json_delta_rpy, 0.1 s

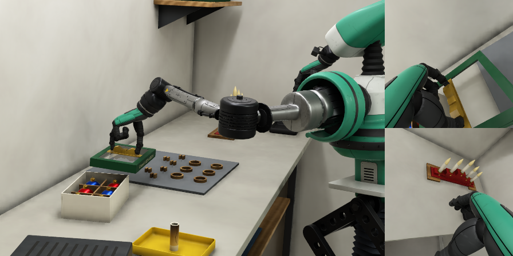R 471 -239 237, 0 0 -100, 100 0 0, 96, tips 15 -12 123, 21 106 124, 4 106 125, -13 107 122, -28 104 102. L 511 554 128, 3 7 -100, -80 -60 -6, 42, tips 15 -8 124, 15 -85 125, 6 -45 62, -10 -42 56, -22 -42 51. Base. Camera -927 1533 609, 74 -64 -23, -65 -76 4

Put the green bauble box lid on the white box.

{"left": {"position": {"x": -16.0, "y": 17.6, "z": 0.2}, "rotation": {"roll": 0.4, "pitch": -0.1, "yaw": 0.4}, "grip": 0.28}}
